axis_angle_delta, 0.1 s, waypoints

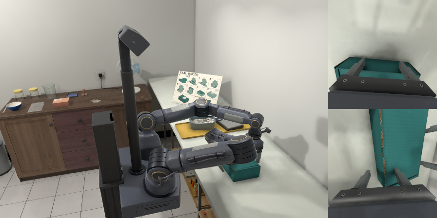R 460 -57 68, 43 0 -90, 90 -1 43, 70. L 630 -8 67, 0 0 -100, 0 -100 0, 100. Base. Camera -96 -1046 935, 19 88 -43, 97 -23 -4

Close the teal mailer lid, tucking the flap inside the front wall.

right position: -0.1 0.1 -0.2; rotation: 0.41 -0.78 -0.47 0.1; gripper: 7.0
left position: 0.0 0.0 0.0
base: 0.0 0.0 0.0
